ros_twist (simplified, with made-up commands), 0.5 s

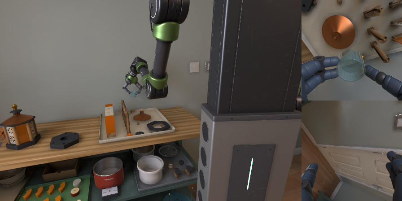R 476 -259 247, 84 -8 -54, 53 -5 84, 126, tips 0 -75 146, 12 74 147, -12 74 147. L 585 432 190, 13 -4 -99, 17 99 -1, 39, tips 0 28 129, 12 -28 131, -12 -28 131. Base. Camera -594 288 487, 96 1 -29, 0 -100 -3

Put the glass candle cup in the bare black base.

right_twist: {linear: {x: 0.000, y: 0.001, z: 0.000}, angular: {x: 0.00, y: 0.00, z: 0.00}}
right_gripper: {position: 0.126}
right_thumb: {thumb_x: 0.000, thumb_y: 0.000, thumb_z: 0.000}
right_index: {index_x: 0.000, index_y: 0.000, index_z: 0.000}
right_middle: {middle_x: 0.000, middle_y: 0.000, middle_z: 0.000}
left_twist: {linear: {x: -0.195, y: 0.212, z: 0.001}, angular: {x: -0.01, y: 0.02, z: 0.15}}
left_gripper: {position: 0.024}
left_thumb: {thumb_x: 0.000, thumb_y: 0.000, thumb_z: 0.000}
left_index: {index_x: 0.000, index_y: 0.000, index_z: 0.000}
left_middle: {middle_x: 0.000, middle_y: 0.000, middle_z: 0.000}
cmd_vel: {linear: {x: 0.000, y: 0.000}, angular: {z: 0.000}}
